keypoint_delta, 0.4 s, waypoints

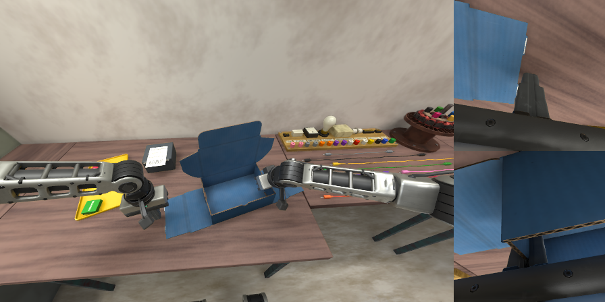R 142 511 353, -16 87 47, -95 0 -33, 2. L -228 494 212, 0 100 0, -96 0 -30, 0. Base. Camera 537, 0 69 72, 100 0 0

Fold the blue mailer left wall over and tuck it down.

R501504499495500500503500503 L496502499495500499503500503 B500500500
